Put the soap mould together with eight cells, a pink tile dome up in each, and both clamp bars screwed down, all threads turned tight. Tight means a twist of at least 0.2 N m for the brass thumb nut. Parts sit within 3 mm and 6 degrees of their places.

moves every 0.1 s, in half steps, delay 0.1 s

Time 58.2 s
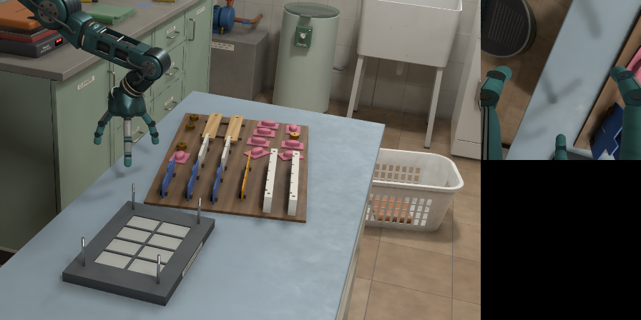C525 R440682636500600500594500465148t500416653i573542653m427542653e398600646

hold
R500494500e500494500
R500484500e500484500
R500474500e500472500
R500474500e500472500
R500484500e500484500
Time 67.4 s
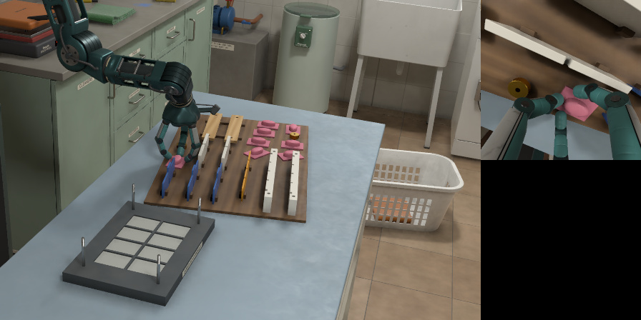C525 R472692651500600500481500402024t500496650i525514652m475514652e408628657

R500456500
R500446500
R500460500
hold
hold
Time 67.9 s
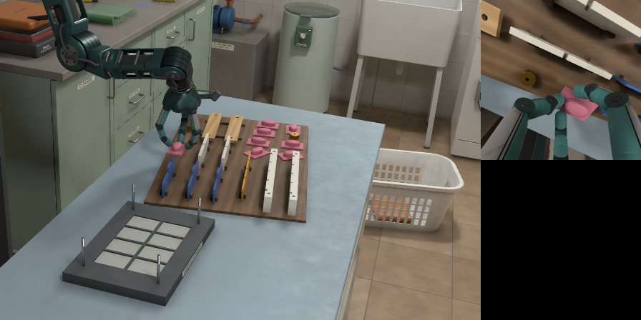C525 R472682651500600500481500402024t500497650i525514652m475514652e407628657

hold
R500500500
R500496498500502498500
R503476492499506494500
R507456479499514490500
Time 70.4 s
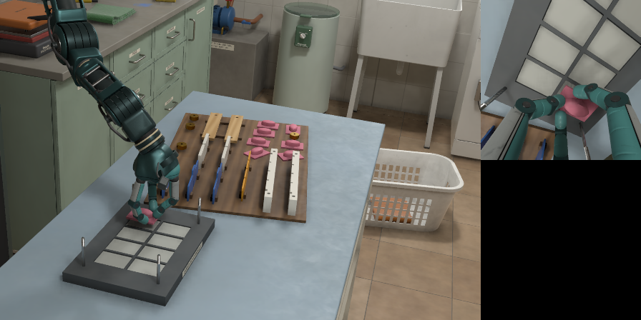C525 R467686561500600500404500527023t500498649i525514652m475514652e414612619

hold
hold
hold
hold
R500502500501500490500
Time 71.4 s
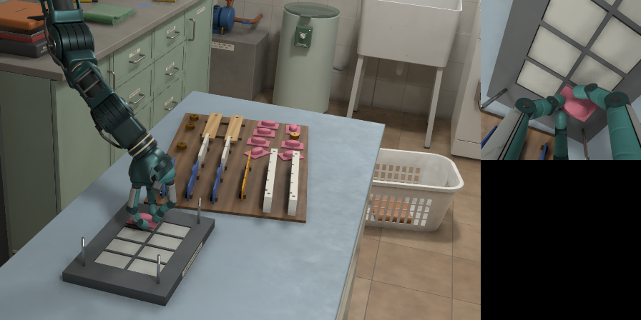C525 R467688561509600501404509527023t500498649i525514652m475514652e411613619

R498502498497500504500
R500502500495500505500
hold
R500500500
hold
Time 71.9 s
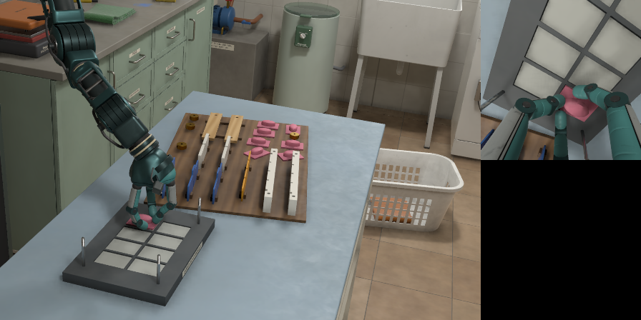C525 R466688561507600499404507527023t500498649i525514652m475514652e412613620

hold
Rt500497501i493496498m507496498
Rt500486503i497498499m503498499
Rt500474503i502501500m499501500
Ri503502500m497502500
Rt500482500i504502500
Rt500491500
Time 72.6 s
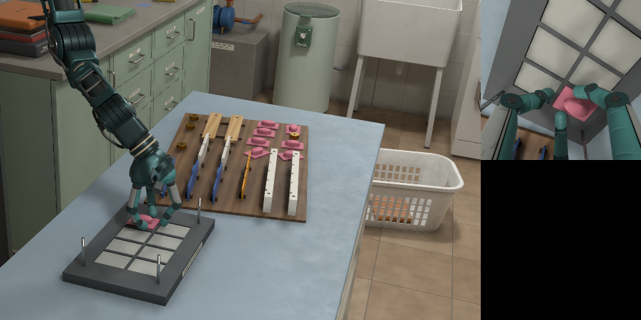C525 R466688561507600499404507527039t500476653i526515652m474515652e412613620

Ri501501500
hold
R500492502
R500478502
R500468500
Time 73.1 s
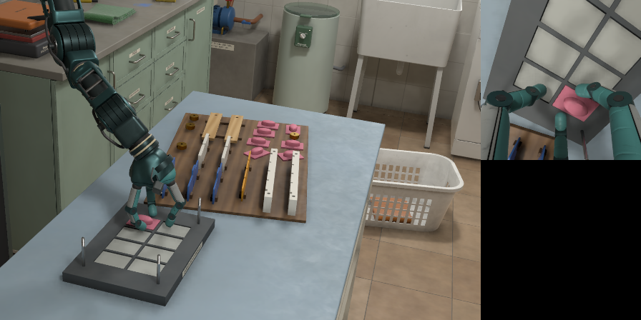C525 R466687561507600499404507527049t500468652i528516652m472516653e411614621

R500464500
R500472502
R500486502
R500496500
hold
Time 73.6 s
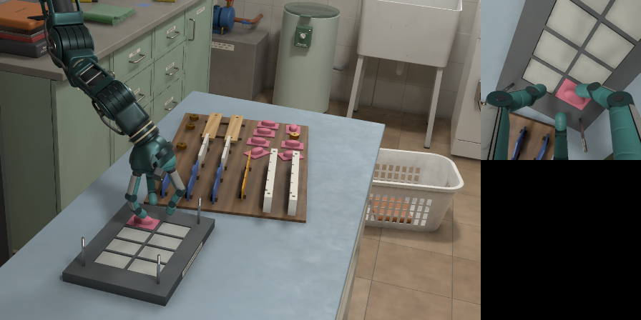C525 R466681561507600499404507527049t500468652i528516652m472516653e411615622

hold
R500474500t500499500i501500500m499500500
R504444503
R509412505500498500500
R514396512502494500500
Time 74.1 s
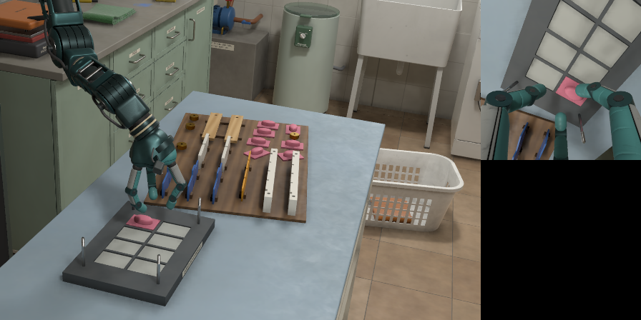C525 R467673561507600499404507527050t500467652i529517652m471517653e411616622

R522388517500492502500
R531392524500490502500
R542398532502488502500
R553404542502484502500
R562416551502480502500
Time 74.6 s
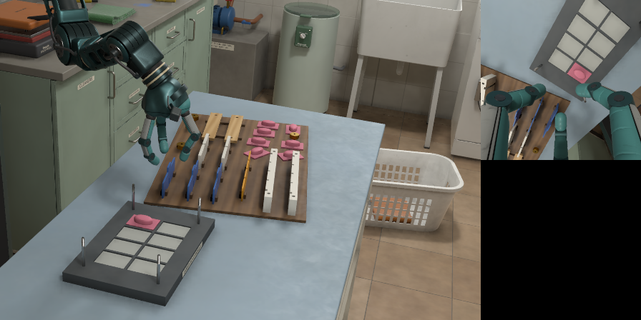C525 R474646567506600499402506519050t500467652i529517652m471517653e418611620

R566426562502476502500
R571442570500474502500
R574452579500474502500
R571464585502474502500
R571472588502472500500
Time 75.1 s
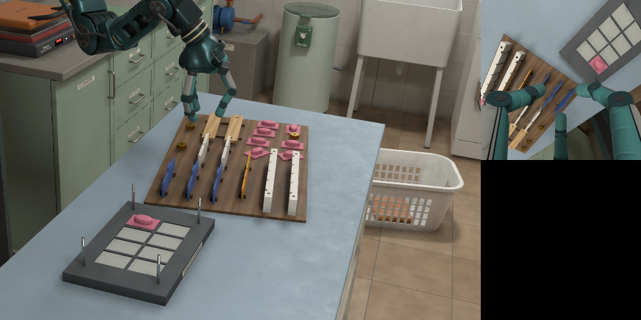C525 R492629584504600500400504497050t500467652i529517652m471517653e431604624

R566482594500470500500
R565488598500470502500
R559496601500472502500
R557498603500472500500
R550500606500472500500
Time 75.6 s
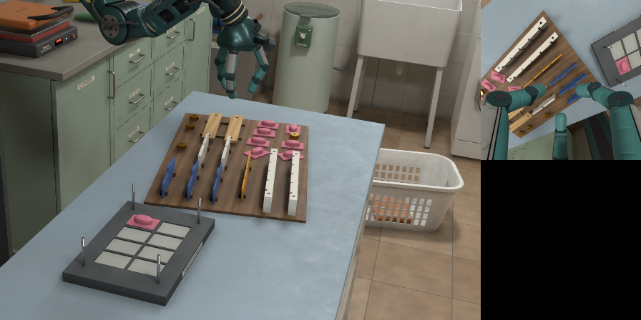C525 R509626609503600501404503472050t500467652i529517652m471517653e441601634

R546500607500470502500
R540502608500472502500
R537502610500472500500
R531504613500472500500
R527506615500472500500
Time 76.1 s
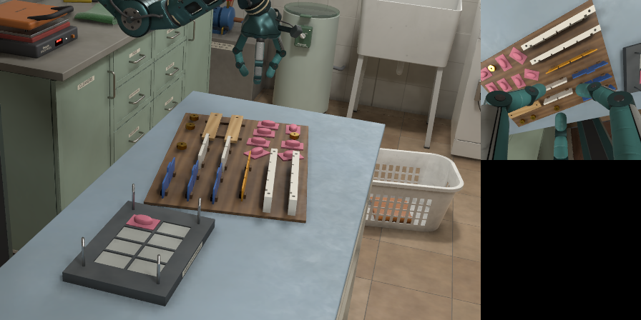C525 R519626635501600501413501450050t500467652i529517652m471517653e447599644

R521508614500472502500
R517512611500472502500
R510520588500478500500
R506526561500486500500
R502518531
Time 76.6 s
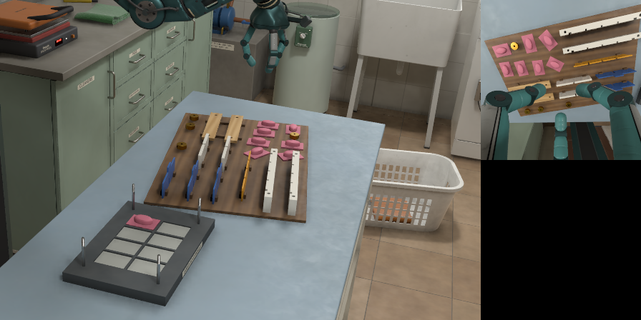C525 R524630664500600500428500430050t500467652i529517652m471517653e451599659

R501508510500498500500
hold
R498500498
hold
R500506500
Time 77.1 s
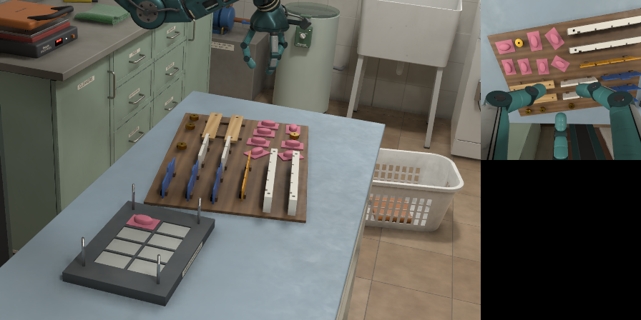C525 R524632666500600500430500429050t500467652i529517652m471517653e451599660

R500516500e500516498
R500526500e500530498
R500536500e500540498
R502544500e498542500
R500556500e496548499
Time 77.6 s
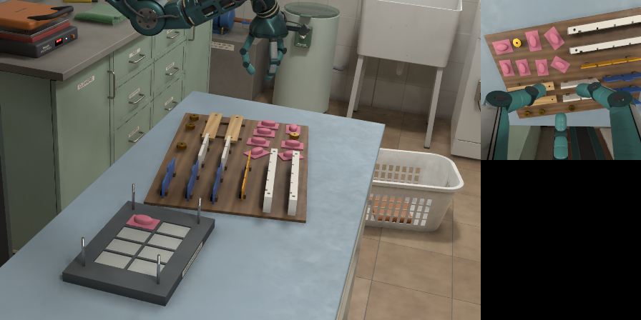C525 R524637666500600500430500429050t500467652i529517652m471517653e451604659

R500554500e496548499
R500548500e498546500
R500542500e500544500
R500542500e500546500
R500544500e500546500
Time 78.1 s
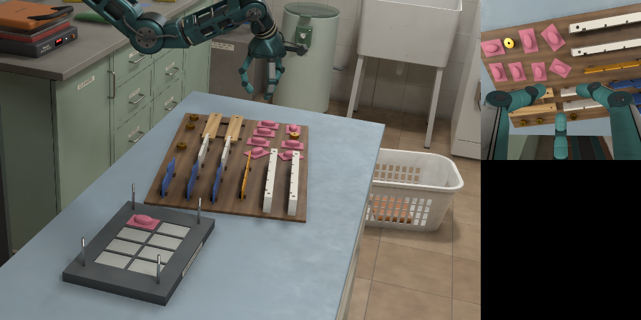C525 R524651666500600500430500429050t500467652i529517652m471517653e451618659

R500544500e500546500
R500546500e500546500
R500546500e500546500
R500544500e500546500
R500546500e500546500
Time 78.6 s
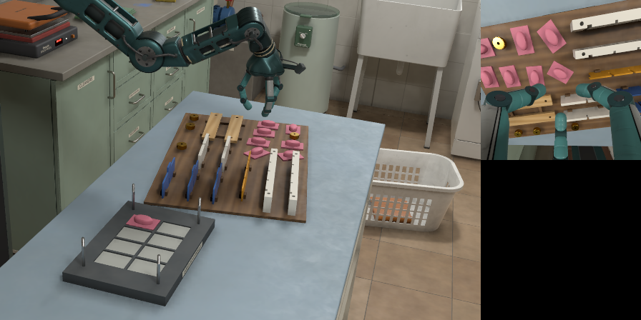C525 R524662666500600500430500429050t500467652i529517652m471517653e451628659

R500544500e500546500
R500544500e500546500
R500546500e500546500
R500546500e498546500
R500544500e498544500
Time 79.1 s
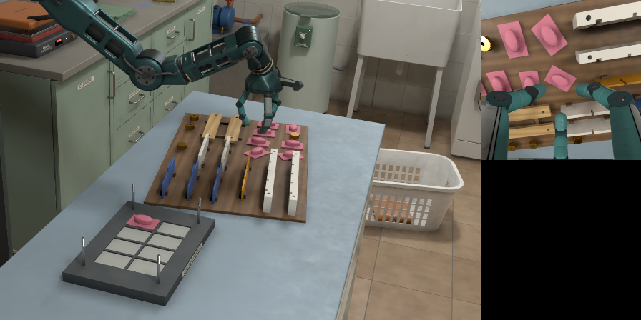C525 R524675666500600500430500429050t500467652i529517652m471517653e451642659

R500540500e500542500
R500530500e502540498
R500520500e502528498
hold
hold
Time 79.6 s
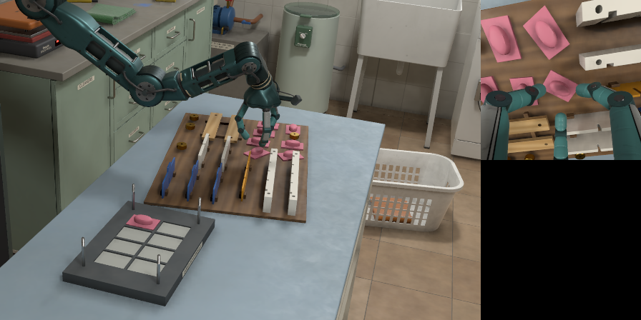C525 R524683666500600500430500429050t500467652i529517652m471517653e451650659

hold
hold
hold
R498522500
R498542502502498500500
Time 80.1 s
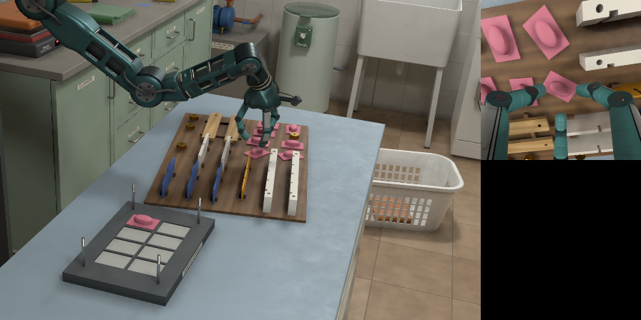C525 R524684666500600500430500429050t500467652i529517652m471517653e451650659

R498548502
R500538500
R500524500
hold
hold
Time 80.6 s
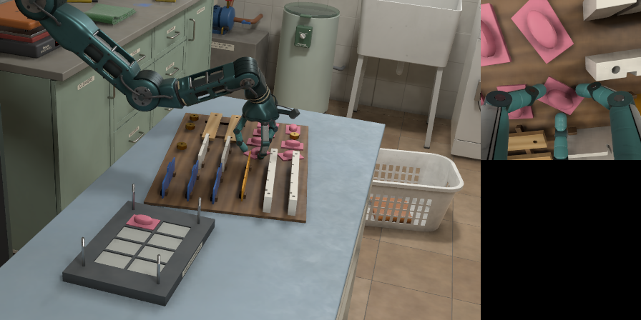C525 R524692667500600501430500428050t500467652i529517652m471517653e449653659

Rt500502500i498499500m503498500
Rt500504500i496498500m505497500
Rt500504500
Rt500504500i496498500m505497500
Rt500504500i496498500m501500500
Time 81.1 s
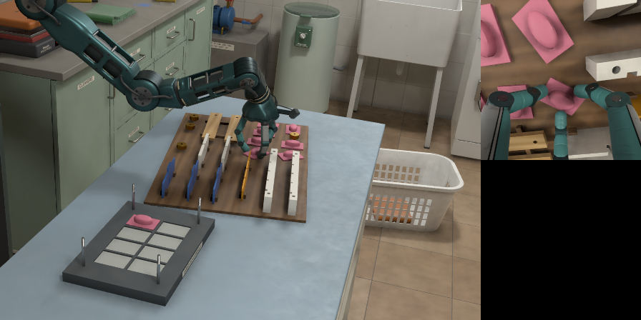C525 R524692667500600501430501428042t500470652i526515653m475514653e449653659

Rt500504500i499500500
Rt500505500
Rt500504500
Rt500501500i497498499m503498499
Rt500502499i493496498m507496498
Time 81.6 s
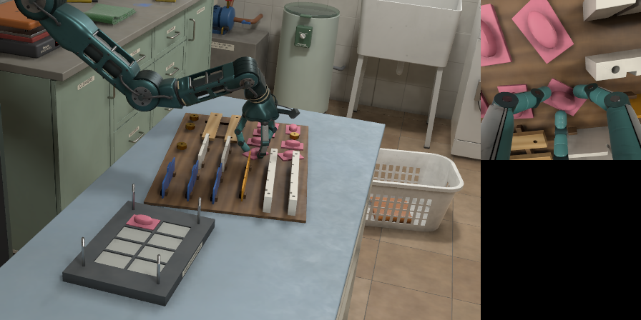C525 R524692666500600501430501428039t500475652i525515653m475514653e449653659

R500502500t500503499i491495497m509495497
R500492500i492495497
R500478500t500503499
R500456500
R500444500
R500458500
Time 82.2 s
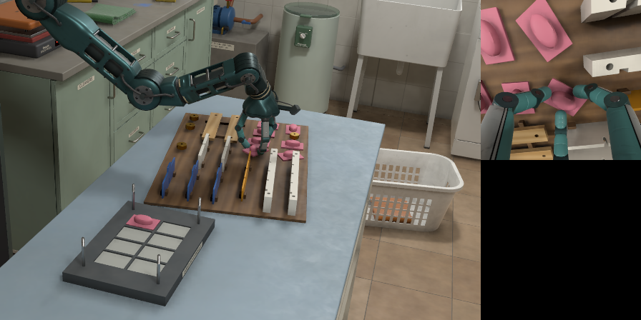C525 R524687666500600501430500428038t500475652i525514653m475514653e450651659

hold
hold
hold
hold
R499476492500502500500
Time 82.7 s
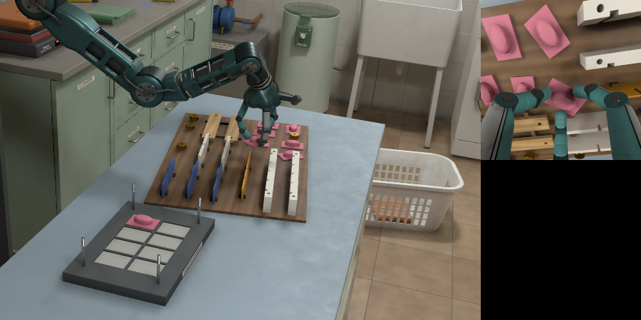C525 R524682666500600501430500428038t500475652i525514653m475514653e451650659

R499450478500504500500
R499436447500510500500
R499440419500516500500
R496450398500522500500
R491464390500522500500
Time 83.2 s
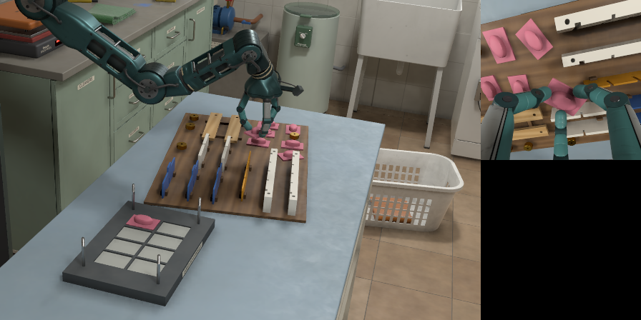C525 R524670654500600501424500435038t500475652i525514653m475514653e454644651

R485476387500524500500
R481482388500524500500
R477486388500524500500
R473490387500522500500
R467496388498524500500
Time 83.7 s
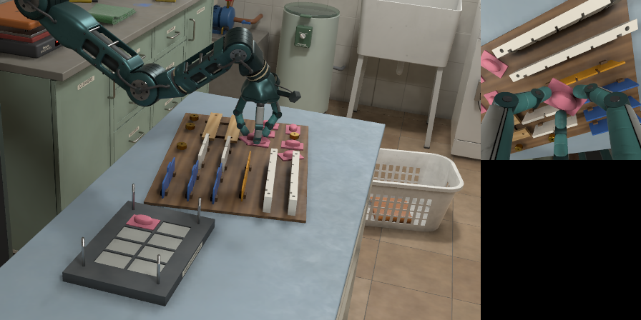C525 R520665628500600501413501450038t500475652i525514653m475514653e452641639

R462498392498524500500
R458498393500524500500
R454498395500522498500
R450500396498524500500
R445500398498524500500
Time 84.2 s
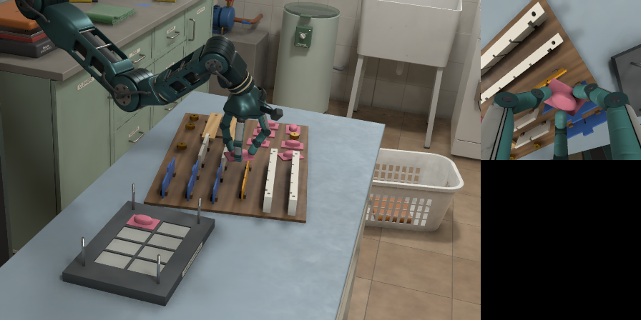C525 R509664597502600501404502471038t500475652i525514653m475514653e444640622

R441500401500524500500
R436500404500522500500
R432502406500522500500
R428504409500524500500
R423508413498524500500
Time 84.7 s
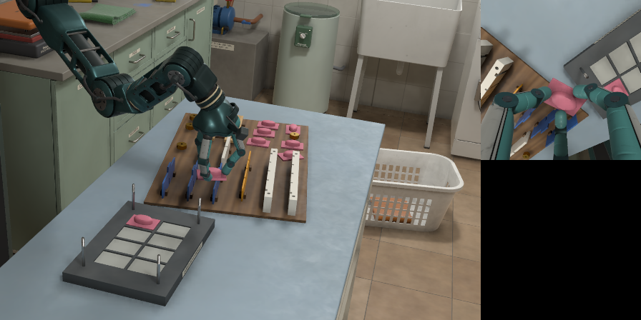C525 R493664572502600501400502492038t500475652i525514653m475514653e433640610

R423510417498524500500
R420514420498522500500
R416520424500522500500
R413530429500522500500
R414540434500522500500
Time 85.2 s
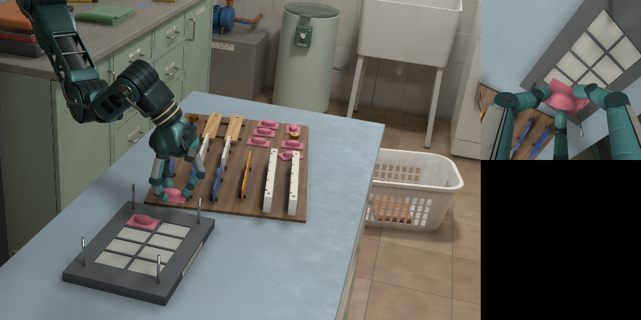C525 R474667552502600500401502511038t500475652i525514653m475514653e423641603

R421556443500520500500
R432568452498518500500
R455572472
R478562487498504500500
R492538497500502500500
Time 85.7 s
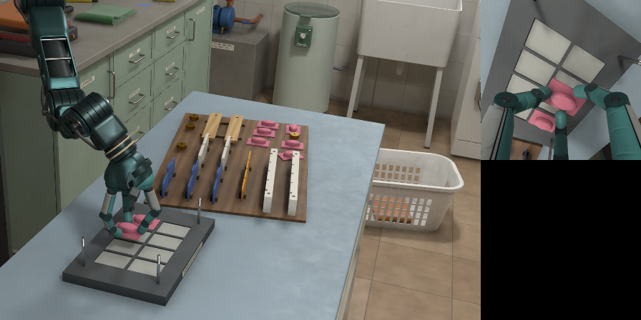C525 R456682539503600500404503527038t500475652i525514653m475514653e412646601

hold
hold
hold
hold
R502504500494500499500
R500508500488500496500
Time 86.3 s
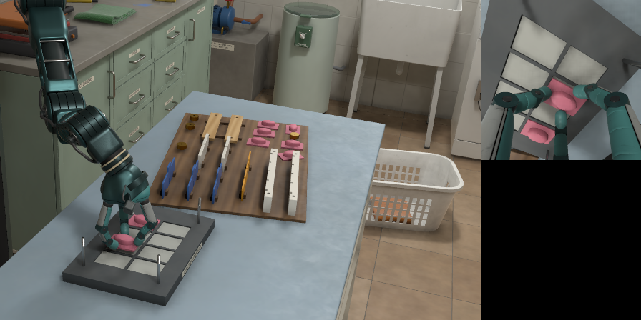C525 R455687538503600500404503527038t500475652i525514653m475514653e411648602

R500508502
R500506502
R500504502
R497504504
R497504504502500502500
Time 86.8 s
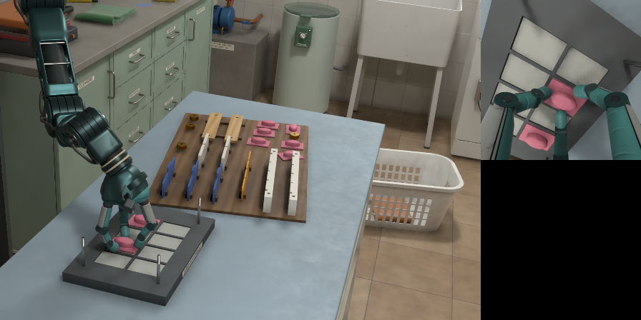C525 R455688538505600495404506527038t500475652i525515653m475514653e410651604

R500504502506500503500
hold
hold
hold
Rt500501499i492496497m507496497
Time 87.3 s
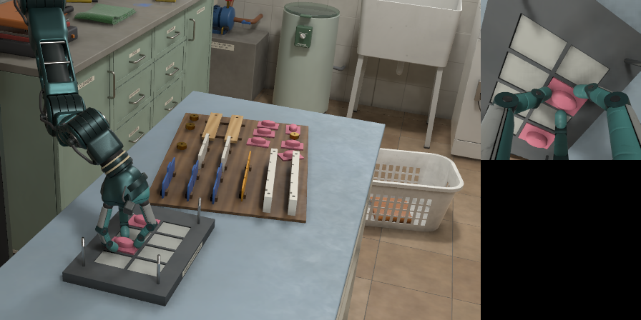C525 R455688539504600497404504527038t500476652i526515653m476514653e410650603

Rt500497500i496498498m502499498
Rt500493501i501501500m498501500
Rt500492501i502501500m496502500
Rt500493501i503502500m495503501
Rt500497500
Rm494503501
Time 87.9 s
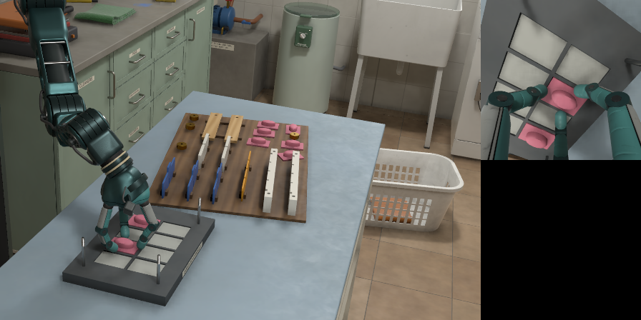C525 R455689539503600497404504527044t500468652i527515653m475514652e410650603

hold
R500494500m494503501
R500480500i499500500
R500466500m498501501
R500462500m502499500
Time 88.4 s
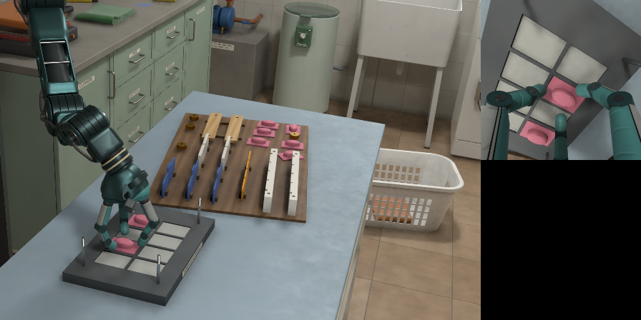C525 R455685539503600497404504527051t500468652i528516653m469518653e411649603

R500470500
hold
R500496500
hold
hold
R512478504492490497500t500499500i501500500
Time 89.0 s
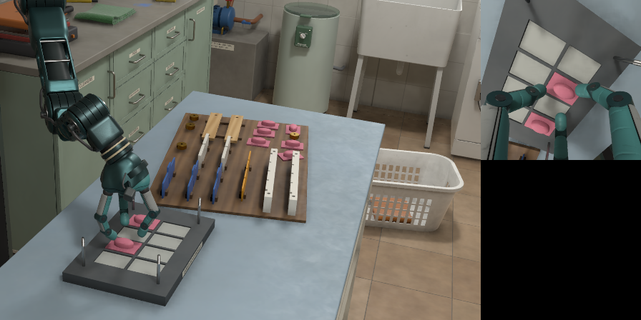C525 R454681539503600497404504527049t500468652i528516653m471517653e411648602

R525456508485476492500
R548450517475456491500
R565458527471440492500
R576470535467430493500
R576478535467428493500
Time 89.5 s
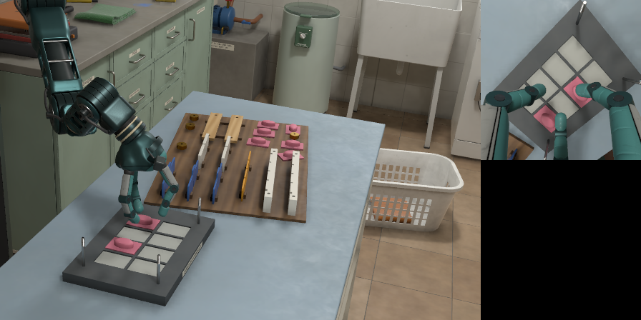C525 R468671543515597479402512485050t500467652i529517653m471517653e415648604

R576486537464428495500
R575490541464430499500
R575494545464430501500
R574494547462430501500
R574496551459432502500
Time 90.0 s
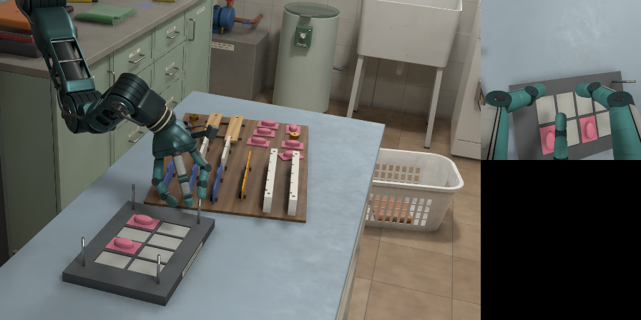C525 R488668553535587464431497427050t500467652i529517653m471517653e422649609

R571500554459434504500
R571500556457434506500
R570500560456434508500
R568500564455436508500
R568502566454436510500
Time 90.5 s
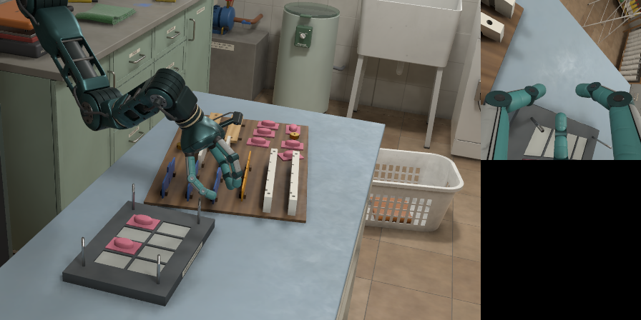C525 R505668567552575459478465409050t500467652i529517653m471517653e430649615

R565502570452438512500
R565500574452438512500
R562500579452438514500
R560500581451440516500
R557500585449440515500
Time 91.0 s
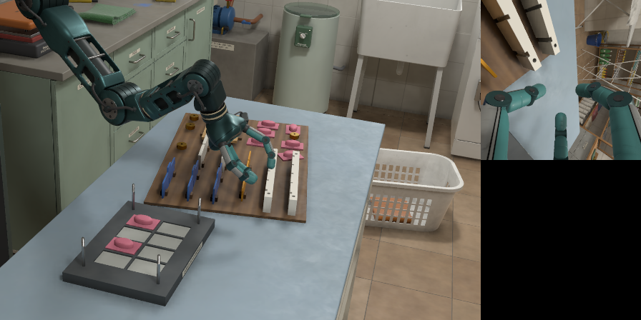C525 R523668588568563463534428439050t500467652i529517653m471517653e441650629

R553500586449442515500
R548500589449442517500
R546500593449442517500
R543500595451442519500
R539500596451442519500
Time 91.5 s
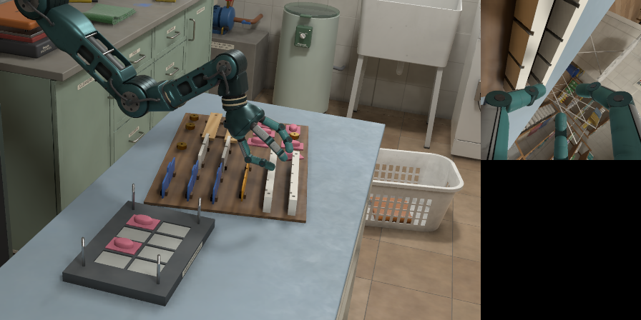C525 R536668611576560474562422501050t500467652i529517653m471517653e448650644

R535498598451440519500
R531500597453440522500
R527498597453442522500
R523498600453440522500
R519498599455440522500
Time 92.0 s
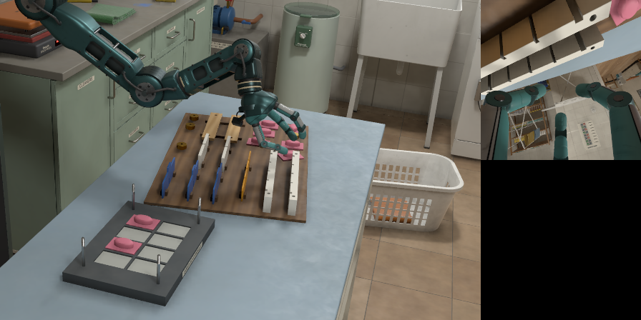C525 R544668637574566488557449564050t500467652i529517653m471517653e452649660

R515498599457438522500
R511498598457438522500
R507500598459436523500
R503500597461434523500
R499500595462434523500
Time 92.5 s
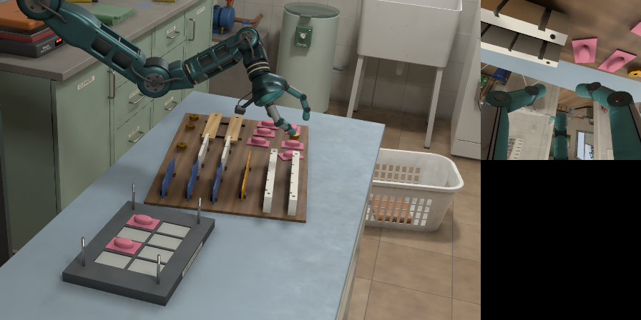C525 R546668663562578500515488598050t500467652i529517653m471517653e453647673

R495498594464434523500
R493500592466434524500
R489502591468432524500
R487504591470430526500
R483506591472430526500
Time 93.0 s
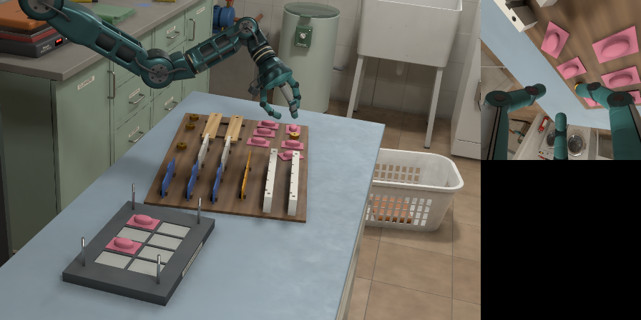C525 R544668685544590506462513591050t500467652i529517653m471517653e453645682

R482508588474430525500
R478514586478428525500
R476518584480428526500
R474530583482428528500
R475542577484434528500
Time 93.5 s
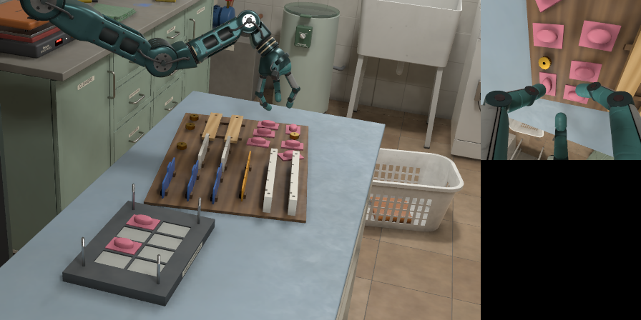C525 R537673709515599504409512540050t500467652i529517653m471517653e454638692

R480552556489450525500
R486554530493470519500
R492536511
hold
hold
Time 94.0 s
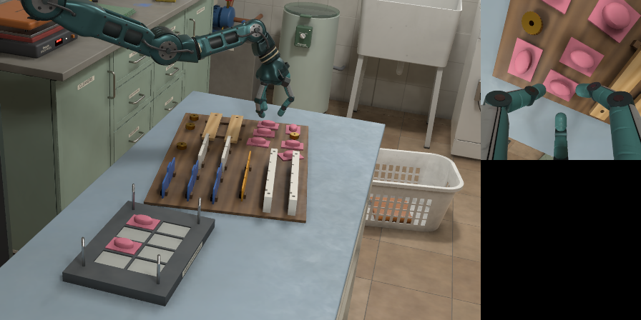C525 R534683717500600500401500516050t500467652i529517653m471517653e455633695

R498500498500500500500
hold
hold
R502520500
R502540500
R500546498
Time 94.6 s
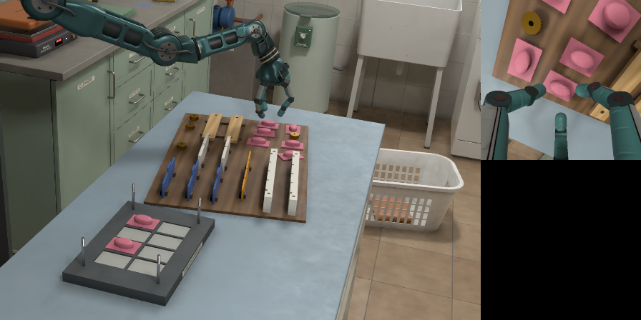C525 R533686717500600500401500516050t500467652i529517653m471517653e455633695

R500538500
R500522500
hold
hold
hold
